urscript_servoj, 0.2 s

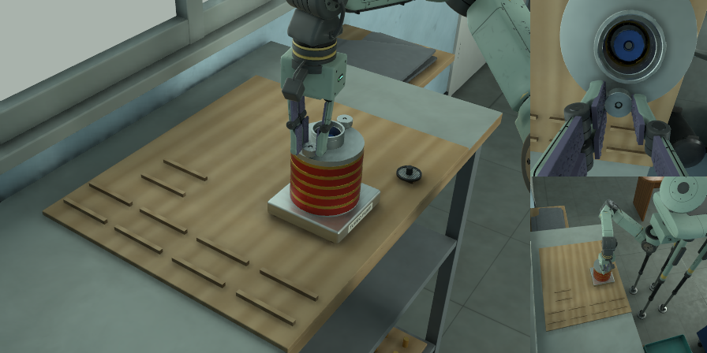R joints 44 112 -67 117 -60 98 -20, 581 136 179, 0 0 -100, -99 -17 0, 23. Torso joints 618. Base. Camera 88 918 780, 48 -65 -59, -81 -59 -1
servoj([0.7720, 1.9534, -1.1777, 2.0359, -1.0487, 1.7182, -0.3573])
rq_move(206)
set_torso([0.618])
set_base([0.000, 0.000, 0.0000])

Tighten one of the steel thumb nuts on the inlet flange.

servoj([0.7859, 1.9768, -1.1868, 2.0395, -1.0338, 1.6963, -0.2435])
rq_move(227)
set_base([0.000, 0.000, 0.0003])
